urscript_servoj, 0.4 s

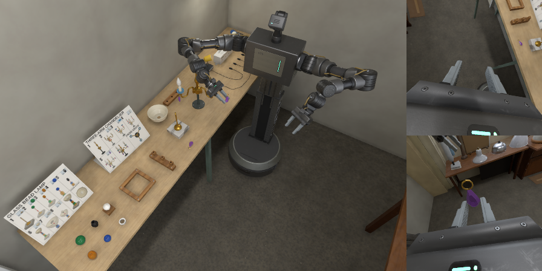R joints 98 52 -92 113 -28 21 -92, 535 -110 478, 15 88 -45, 98 -18 -2, 29. L joints 134 60 -121 119 -53 5 -59, 553 322 473, 52 -32 -79, -51 -86 0, 55. Torso joints 934. Base. Camera 1635 420 1752, -50 -32 -80, -50 86 -4
servoj([1.7129, 0.9118, -1.6130, 1.9635, -0.4880, 0.3637, -1.6076]) # right
rq_move(189) # right
servoj([2.3444, 1.0407, -2.1200, 2.0722, -0.9215, 0.0853, -1.0289]) # left
rq_move(128) # left
set_torso([0.934])
set_base([0.000, 0.000, 0.0000])

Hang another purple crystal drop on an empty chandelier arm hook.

servoj([1.7115, 0.9105, -1.6137, 1.9610, -0.4879, 0.3642, -1.6087]) # right
rq_move(200) # right
servoj([2.3396, 1.0390, -2.1200, 2.0643, -0.9184, 0.0878, -1.0344]) # left
set_base([0.000, 0.000, -0.0970])
